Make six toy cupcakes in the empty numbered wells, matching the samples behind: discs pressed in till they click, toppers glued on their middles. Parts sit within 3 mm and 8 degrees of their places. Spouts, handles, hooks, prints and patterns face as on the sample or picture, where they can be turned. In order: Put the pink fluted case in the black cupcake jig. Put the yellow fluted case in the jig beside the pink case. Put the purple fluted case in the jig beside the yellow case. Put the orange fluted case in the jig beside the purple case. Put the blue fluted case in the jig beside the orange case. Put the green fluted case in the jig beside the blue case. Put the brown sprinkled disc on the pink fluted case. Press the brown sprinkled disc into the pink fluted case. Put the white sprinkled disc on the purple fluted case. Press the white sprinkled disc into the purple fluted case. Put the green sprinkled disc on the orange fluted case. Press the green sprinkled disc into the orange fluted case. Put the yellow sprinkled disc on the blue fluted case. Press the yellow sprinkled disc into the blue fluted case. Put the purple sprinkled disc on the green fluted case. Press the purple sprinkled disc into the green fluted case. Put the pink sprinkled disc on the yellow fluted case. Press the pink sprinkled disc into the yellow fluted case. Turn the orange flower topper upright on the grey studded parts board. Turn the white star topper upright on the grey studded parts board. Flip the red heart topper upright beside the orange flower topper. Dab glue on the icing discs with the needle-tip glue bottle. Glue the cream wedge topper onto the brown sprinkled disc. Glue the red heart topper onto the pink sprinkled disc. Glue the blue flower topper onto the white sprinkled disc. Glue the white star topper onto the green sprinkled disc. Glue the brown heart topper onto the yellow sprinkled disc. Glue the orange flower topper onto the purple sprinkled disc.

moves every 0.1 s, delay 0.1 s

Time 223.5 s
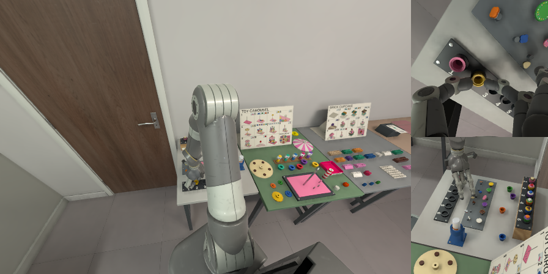C540 R483699370503600503566495575022t500474658i530615664m500520660r470615664e503542328

R500482506500496500500t500489500i500505497m500513500r500505497
R497481519499490501500t500492500i500507495r500507495e515497498
R495484532499485501500t500495501i500507495r500507495e516504510
R494491540499482501500t500498500i500505496r500505496e513510518
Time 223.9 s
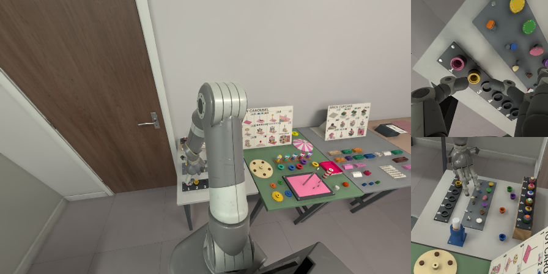C540 R481691380502600503552497585043t500466658i530623659m500532660r470622659e508541327

R494497541498481501500e510515524
R494500540498481500500e508518525
R494501540499481500500e508519524
R494500537499482501500
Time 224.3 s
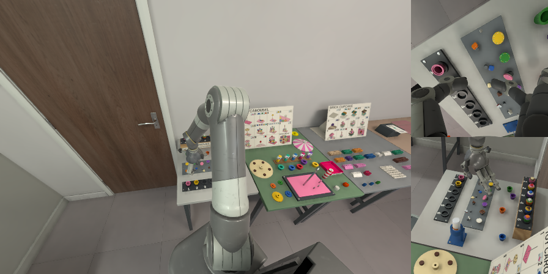C540 R479691396501600501528499596044t500465657i530624657m500533660r470624657e512548338

R495500533500483501500
R497500520500479500500
R499500506500473500500
R500499500501466500500
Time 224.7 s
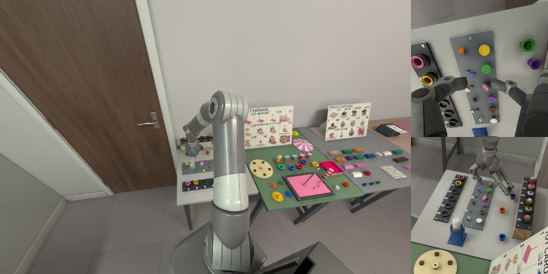C540 R477691405500600499495501600044t500465657i530624657m500533660r470624657e515554344

R500500499501460500500
R500500499500457500500
R500500500500457500500e516505505
R500500500500457500500
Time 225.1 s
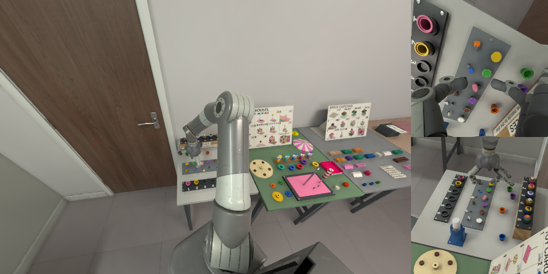C540 R477691405500600500436500577044t500465657i530624657m500533660r470624657e521555346

R500501500500457500500
R500500500500462500500
R500500502500468500500
R498500513502476500500
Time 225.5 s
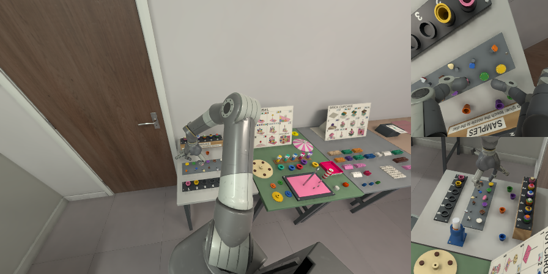C540 R477691405500600501404500528044t500465657i530624657m500533660r470624657e526558347

R495500527504482500500
R494500534505484500500
R494501536505483501500
R495500537506482502500e507518513
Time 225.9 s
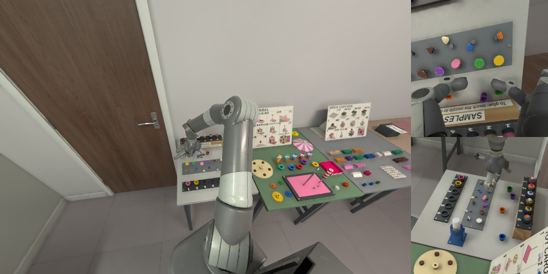C540 R474691421498600508400498497044t500465657i530624657m500533660r470624657e526564352

R495500538506482502500
R495503537506483502500
R494507535506484503500
R496512526504488502500
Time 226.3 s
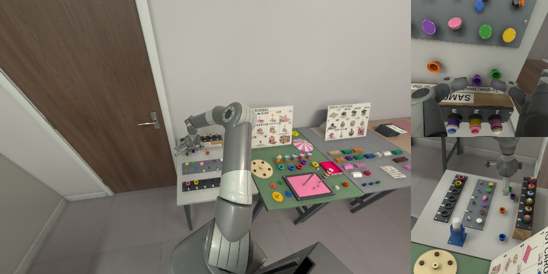C540 R472693437492599514404496472044t500465657i530624657m500533660r470624657e528573358

R499515514503493501500
R499511505502497501500
R499503501
hold
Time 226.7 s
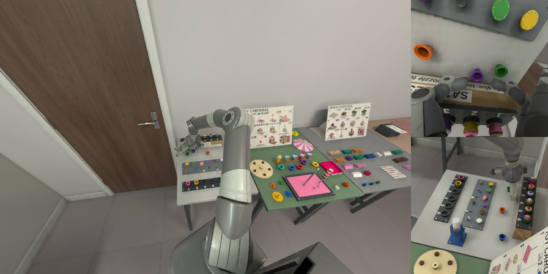C540 R472697439490598515406495468044t500465657i530624657m500533660r470624657e529578361

hold
R500506501t500502501m500495500
R500512503
R500513502t500503500m500495499
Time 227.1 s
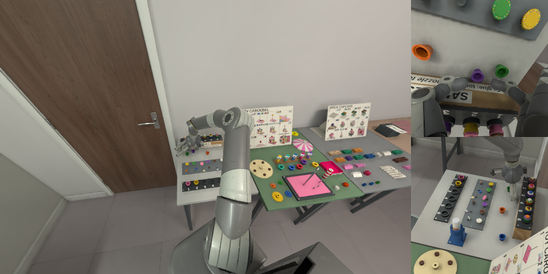C540 R471699440490598515405495468040t500466658i530624657m500530660r470624657e528579362

R500509500t500506500m500495500
Rm500495500
Rt500505500m500495500
Rt500504500m500495500
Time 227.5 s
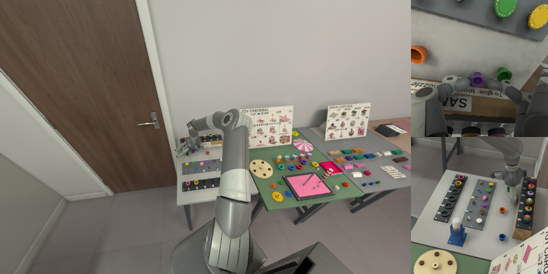C540 R471702440490598515405495468030t500471658i530624657m500524660r470624657e528580363

Rt500503500m500495500
Rt500503500m500495500
Rt500504500m500495500
Rt500504499m500495500
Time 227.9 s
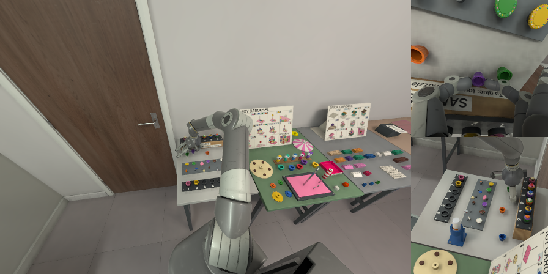C540 R471702440490598515405495468022t500474659i530624657m500519660r470624657e528580362

Rt500500499m500498499
R500500500t500500499i500498502r500498502
R500495500i500497503m500498498r500497503
R501487498t500502500i500496503m500497499r500496503
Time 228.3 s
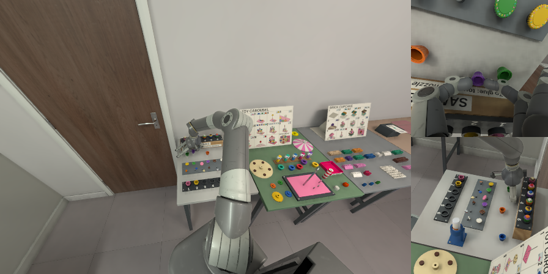C540 R471701440490598515405495468020t500474658i530623659m500518660r470623659e528580362

R504479488t500502499
R508476475i500498502r500498502
R512482463i500496503r500496503e518472478
R516492454499500501500e521473476
